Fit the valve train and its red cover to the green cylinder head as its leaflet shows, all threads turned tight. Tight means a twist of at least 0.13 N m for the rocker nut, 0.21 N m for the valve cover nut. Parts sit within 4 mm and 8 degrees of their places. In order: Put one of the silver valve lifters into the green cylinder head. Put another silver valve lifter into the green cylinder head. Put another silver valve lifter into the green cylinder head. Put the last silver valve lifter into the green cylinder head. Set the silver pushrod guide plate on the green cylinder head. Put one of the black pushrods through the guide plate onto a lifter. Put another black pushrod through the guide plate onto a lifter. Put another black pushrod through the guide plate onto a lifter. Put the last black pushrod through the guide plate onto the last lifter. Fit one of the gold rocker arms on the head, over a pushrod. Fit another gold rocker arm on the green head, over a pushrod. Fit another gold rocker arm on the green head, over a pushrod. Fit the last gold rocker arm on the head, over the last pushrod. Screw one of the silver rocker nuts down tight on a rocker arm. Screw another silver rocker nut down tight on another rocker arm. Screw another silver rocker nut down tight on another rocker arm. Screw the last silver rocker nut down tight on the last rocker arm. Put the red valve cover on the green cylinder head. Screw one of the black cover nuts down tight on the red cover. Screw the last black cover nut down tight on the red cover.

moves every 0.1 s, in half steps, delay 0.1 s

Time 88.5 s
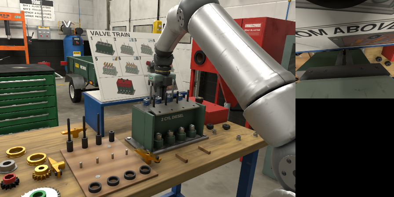C515 R518565477500600500583500556007e531483390

R541498526
R539500525
R539500525
R541500526
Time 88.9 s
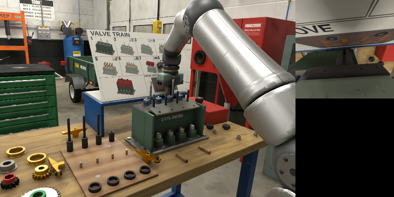C515 R527565482500600500583500556007e535486395

R542500524
R541500522
R541500522
R544500521
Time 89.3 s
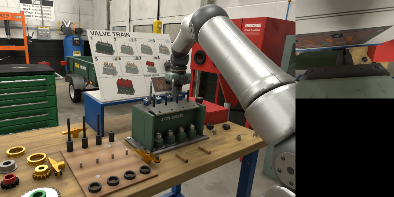C515 R536565488500600500583500556007e540489399

R544500518
R544500511
R544500501e512498501
R543500487
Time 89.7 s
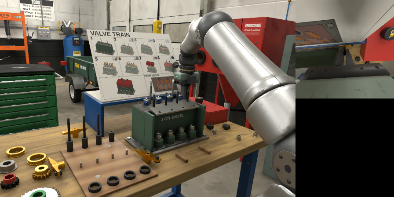C515 R546565491500600500583500556007e545492402

R538498476501500498500
R534498468
R528500463
R524500465
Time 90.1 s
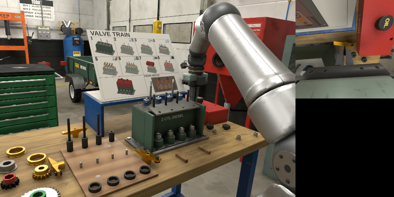C515 R555565487500600501583500556007e547486399

R520498470
R511500483
R502500494
hold
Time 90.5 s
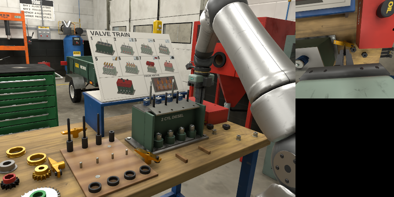C515 R559565481500600501583500556007e548480394

hold
R500476500
R500452500
R500436500
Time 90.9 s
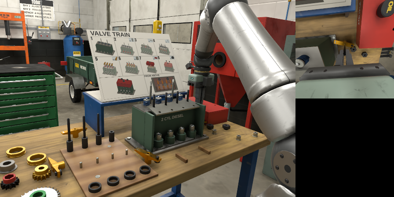C515 R559563481500600500583500556007e548480394

R499430502
R500418500
R496406499502500501500
R476406495503500502500
